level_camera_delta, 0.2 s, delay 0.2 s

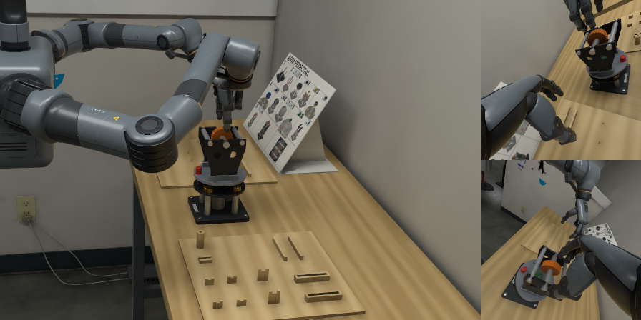R 1 596 1665, 0 100 1, -12 -1 99, 63, tips 17 7 124, 27 87 125, 6 87 125, -13 40 65. L -38 649 1910, -1 100 0, -90 -1 44, 75, tips 17 -1 123, 28 -92 125, 6 -92 124, -13 -40 67. Base. Camera 1723, 2 39 92, 100 -6 0

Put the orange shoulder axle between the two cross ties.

R526497431499533500507t500496500i500503500m500502500r500500502 L500500499500500500501t500500500i500500500m500500500r500500500 B500500500
